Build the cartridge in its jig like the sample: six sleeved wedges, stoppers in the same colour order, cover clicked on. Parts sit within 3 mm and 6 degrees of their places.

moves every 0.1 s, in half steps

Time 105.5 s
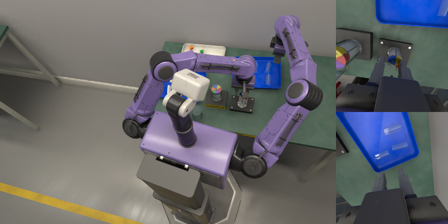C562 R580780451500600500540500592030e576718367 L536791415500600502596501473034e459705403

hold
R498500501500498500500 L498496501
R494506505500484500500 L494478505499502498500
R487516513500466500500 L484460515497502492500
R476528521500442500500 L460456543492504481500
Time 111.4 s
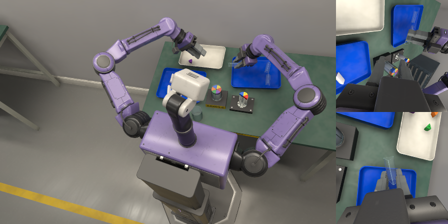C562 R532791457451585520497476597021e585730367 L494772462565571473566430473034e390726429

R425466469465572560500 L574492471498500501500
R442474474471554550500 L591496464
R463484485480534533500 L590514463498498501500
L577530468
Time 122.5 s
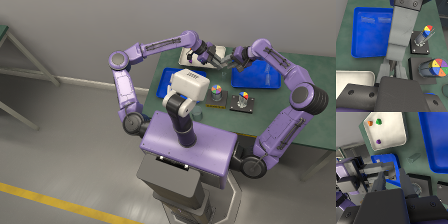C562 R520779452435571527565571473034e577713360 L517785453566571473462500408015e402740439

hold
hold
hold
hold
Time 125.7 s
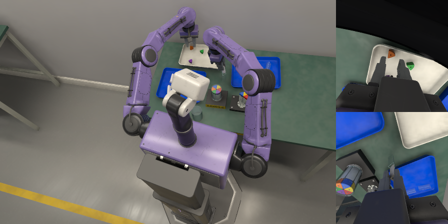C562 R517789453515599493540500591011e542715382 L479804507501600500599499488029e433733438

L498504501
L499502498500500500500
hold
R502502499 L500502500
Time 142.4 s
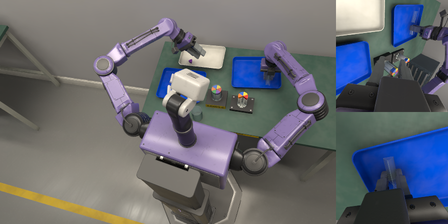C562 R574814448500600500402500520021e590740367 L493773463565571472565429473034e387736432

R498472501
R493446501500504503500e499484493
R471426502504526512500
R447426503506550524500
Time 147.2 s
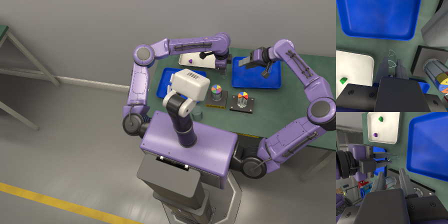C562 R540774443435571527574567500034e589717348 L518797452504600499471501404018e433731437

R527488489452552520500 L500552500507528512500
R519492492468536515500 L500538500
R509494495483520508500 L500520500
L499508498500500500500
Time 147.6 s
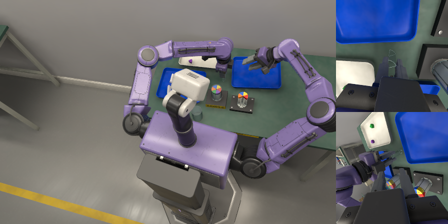C562 R544773442435571527565571473034e588714346 L518803452501600501463502407018e436733437

hold
hold
L500500500
L500500500500500500511
hold
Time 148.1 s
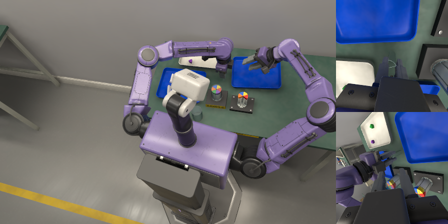C562 R544773442435571527565571473034e588714346 L518803452500600501463501407029e437734437

hold
hold
L497496500
L491472502500506500500e487494500
L475450504500514500500e473486501
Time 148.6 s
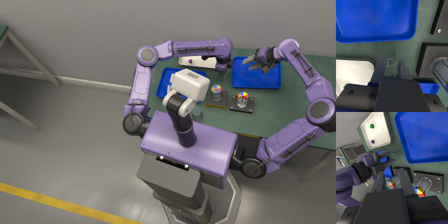C562 R544773442435571527565571473034e588714346 L517801452500600501461501408029e436733437

L439456509500538500500e436494509
L399480517500560500500e398508516
L370504522498578501500e374528517
L360514525498584501500e365538509
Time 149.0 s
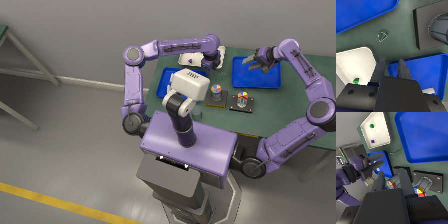C562 R544773442435571527565571473034e588714346 L501797455501600501432501426029e421734440

L357516525498586501500e365544499
L359516524500586503500e366548487
L359514524500586503500
L358516522500586503500
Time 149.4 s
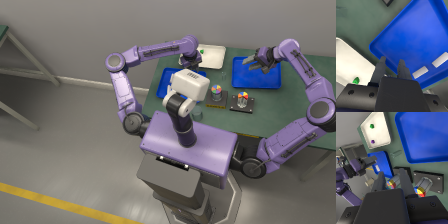C562 R544773442435571527565571473034e588714346 L477800459501600501405501468029e398741438

L359518524498586501500
L362522521498584501500
L384530520498572501500
L413534515498554501500
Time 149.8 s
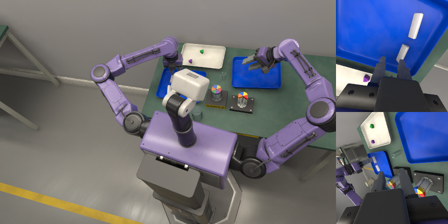C562 R543773442435571527565571473034e588714346 L455804463501600500401501514029e379749430

L449528509500532503500
Le485516491
hold
hold
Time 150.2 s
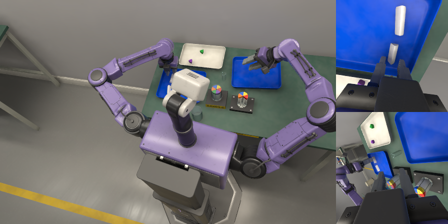C562 R544773442435571527565571473034e588714346 L451806463500600500403500524029e375752428

hold
hold
L500516500
L500530500
L500540500
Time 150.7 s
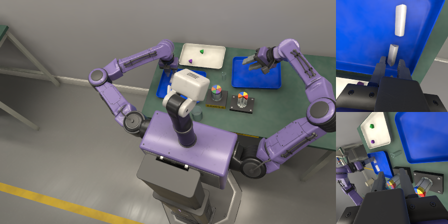C562 R544773442435571527565571473034e588714346 L451809463500600500403500523029e375752428

L500538500
L500524500
hold
hold
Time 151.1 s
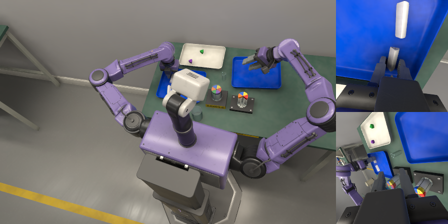C562 R544773442435571527565571473034e588714346 L451813464500600500403500523029e375754428

hold
L500500500500500500482
hold
hold
hold
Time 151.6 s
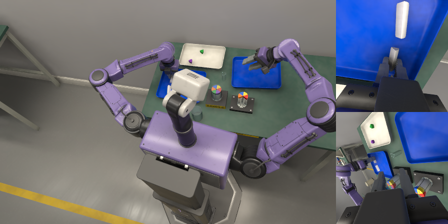C562 R544773442435571527565571473034e588714346 L451813464500600500403500523017e375754428

hold
hold
hold
L502472499
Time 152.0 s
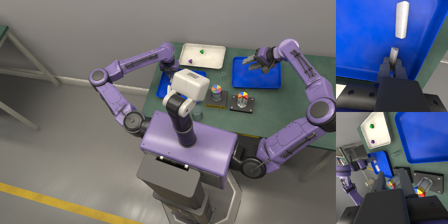C562 R544773442435571527565571473034e588714346 L451813464500600500403500523015e375754428

L507446499499496496500
L534428494494478489500
L567428488490458480500
L596440484482442473500e536480523
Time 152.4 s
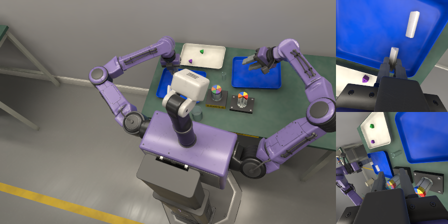C562 R543773442435571527565571473034e588714346 L458802462507600497401507509015e377750429

L615454482477432467500e540486525
L621466480471428466500e540492525
L622468481467428467500e542494525
L622468481464428470500e545498526
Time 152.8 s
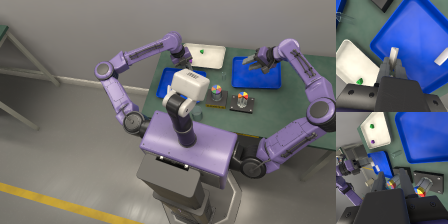C562 R544773442435571527565571473034e588714346 L478796459528595488409523466015e384748433

L624468480460430471500
L624470480454430473500
R496500501 L624468480451432472500
R478498507 L622468481448436475500
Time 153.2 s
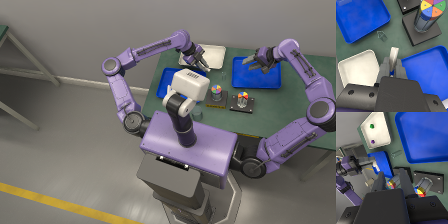C562 R544773442435571527565571473034e588714346 L496791456546586480431522431015e392747437

R453496518 L618468482447440478500e550504519
R425496530500498500500 L600472486451450482500e546508517
R407500540 L580478489459460486500
R408516538 L549486495474476490500
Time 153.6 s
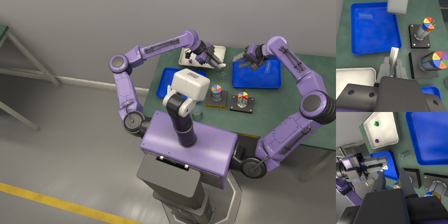C562 R531773447435571527566571473034e583712352 L515786453563573474459502409015e401748440

R422532530 L523494497
R442540523
R458536515
R476524508
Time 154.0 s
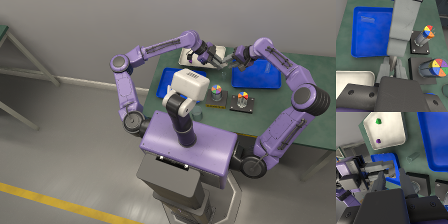C562 R521779451435571527566571473034e579713359 L517785453565571473462500408015e402748441

hold
hold
R500500500
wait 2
R500500500500500500478
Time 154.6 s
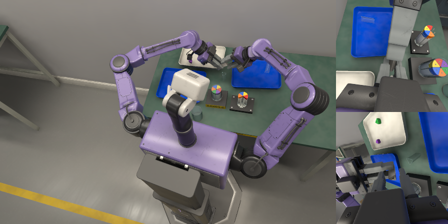C562 R520780451434571527565571473034e578713360 L517785453565571473462500408015e402748441

hold
hold
hold
hold
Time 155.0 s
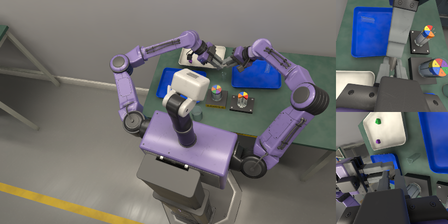C562 R520780452434571527565571473015e578713360 L517785453566571473462501408016e401748441

hold
R499498498500500500490 L502500499498500501514
hold
R500500500500500500495
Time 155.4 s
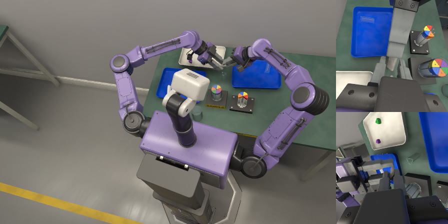C562 R520780451434571527565571473011e578713360 L517785453565571473462500408030e402748441

hold
R498502501504492489500 L489490506
R496504501512476473496 L471472515501498502500
R491508502520454451504 L454474538500492513500
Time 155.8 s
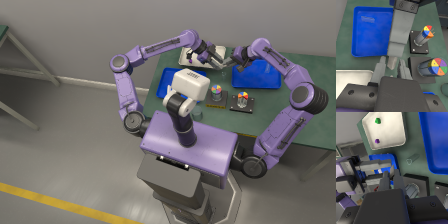C562 R520780452437574525570568478011e577712361 L516784454565571473462500408030e401747440

R490512503525432435500 L443496570499482534500
R490516503526412422500e419480543 L442526598499472551500
R492516503520400418500 L446546613499466561500
R494516505511394420500 L450556618502462564500
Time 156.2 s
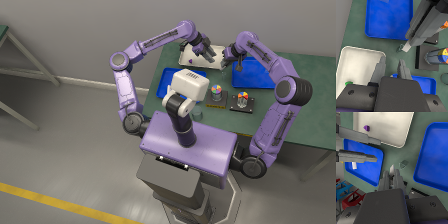C562 R519782452458590516590539518011e564709368 L507785465553582479473493404030e405741440

R492512503502392425500 L449558620507458565500e592476507
R491512502493394432500 L448558619512456564500
R491512502483398439500 L448560619515456562500
R494518502479416450500 L454558604516460553500
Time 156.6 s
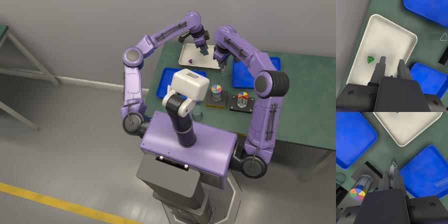C562 R517784452495600501570502572011e549711377 L499794485523597490500490400030e421738441

R497532502483440465500 L466556580515470542500
R498534501490464480500 L478544550511480527500
R497524500 L490528526
R499510498498494497500 L497512510
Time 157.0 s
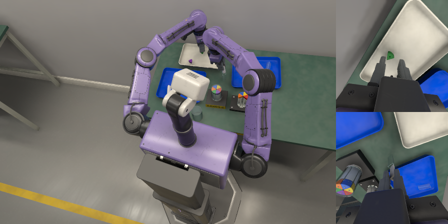C562 R517789453517598494540499591011e542715382 L493803499501600499518499402030e432741441

R499502498
hold
hold
hold
hold
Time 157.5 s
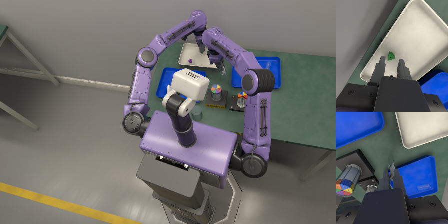C562 R517790453517598493540499592011e541716382 L493804499500600500519500402030e433741441

R502502499 L500516500
R502504499499500498500 L498530501
R502506499 L498540501
R500506500499502498500 L498536501
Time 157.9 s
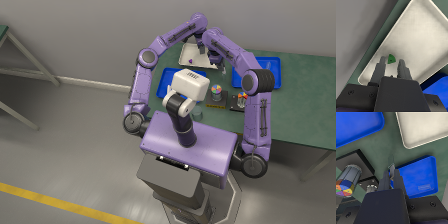C562 R517790453518598493540500592011e541716383 L493809499500600500519500402030e433743441

R498506501 L500524500
R500504503501502502500
R503506500503500508500
R504508499505500514500
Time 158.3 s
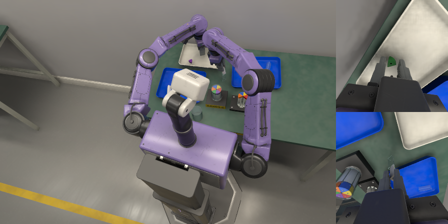C562 R517791453515599493541500591011e542716383 L493811499500600500519500402030e433744441

hold
hold
hold
hold
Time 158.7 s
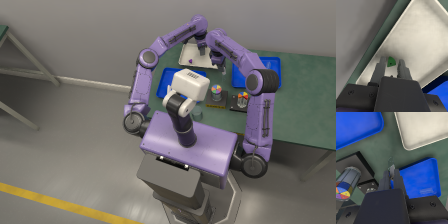C562 R517792453512599495541500591011e545716382 L493811499500600500519500402030e433744441

hold
R502500499
R502502499502500503500 L500500500500500500480
R505504496505500514500
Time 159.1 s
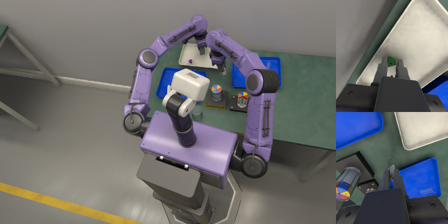C562 R517792453511599496541500591011e545715382 L493811499500600500519500402018e433744441

R506510495508500519500
R508522497508500517500e547506492
R506534498e530512500
R502540499
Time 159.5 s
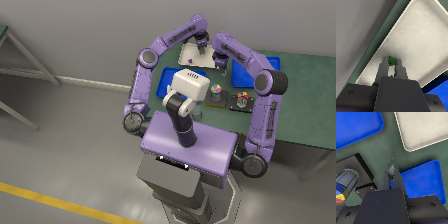C562 R518796452502600499541500591011e552716380 L493811499500600500519500402018e433744441

R500538500
hold
R500512500
hold
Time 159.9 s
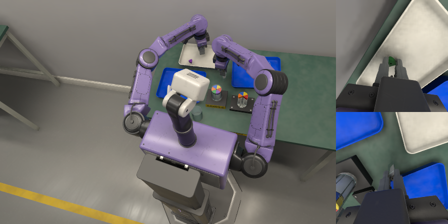C562 R518800452502600499541500591011e552717381 L493811499500600500519500402018e433744441

hold
hold
R500500500498500501522
hold
hold
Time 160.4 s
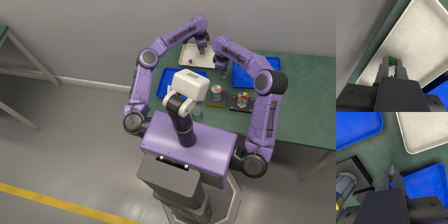C562 R518800452502600499541500591011e552718381 L493811499500600500519500402018e433744441

hold
hold
hold
hold
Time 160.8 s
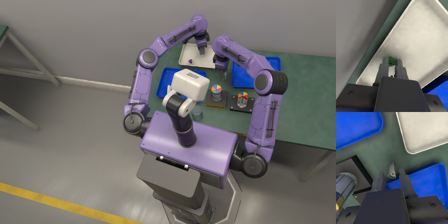C562 R518800452502600499541500591033e552718381 L493811499500600500519500402018e433744441

hold
R500492500 L502490499
R506466501 L502460499
R523444500 L509432483500506503500e498472494
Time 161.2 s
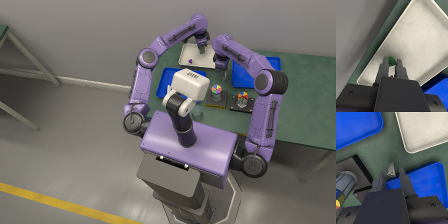C562 R519798452502600499541500591033e552717381 L493808499500600500519500402018e433743441

R569438497 L530422447499520508500e504462489
R613448496 L552428407497534512500
R646460496501500502500 L570446378497544515500
R657466497 L577458364493546518500
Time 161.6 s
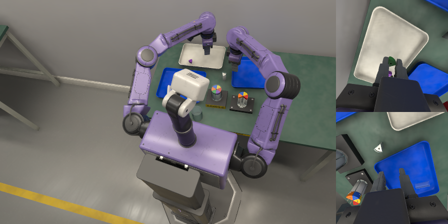C562 R537789452501600499541500591033e560714375 L501796484494600500499500400018e434736439

R659468496e576508461 L576466360492548516500e547466476
R659468496 L573470362491548517500e556474474
R659468496500500500500 L569476368489546516500e559480472
R652470496 L563488383491540515500e559488472
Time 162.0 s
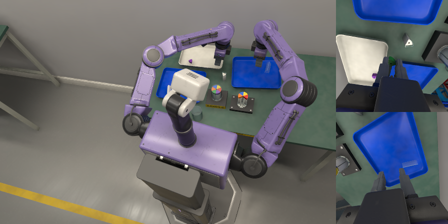C562 R564783451500600500541500591033e572716369 L514791461484599498473494404018e443730434

R629474496501500502500 L547512413493530511500
R596480496 L527530446495518506500
R554488498 L512530476
hold
